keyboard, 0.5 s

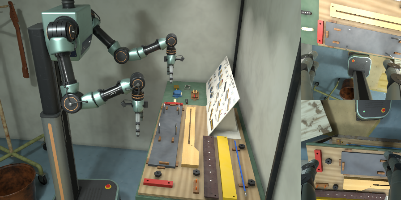R -60 710 1221, 0 100 0, 2 0 100, 126, tips 0 -75 146, 12 74 147, -12 74 147. L 126 630 1696, 0 100 0, -2 0 -100, 126, tips 0 75 145, 12 -74 147, -12 -74 147. Base. Camera 936, 0 42 91, 100 0 0

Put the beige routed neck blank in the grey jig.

R> d2 f1 s2 L> d2 f1 s2 B 24 -28 10.7
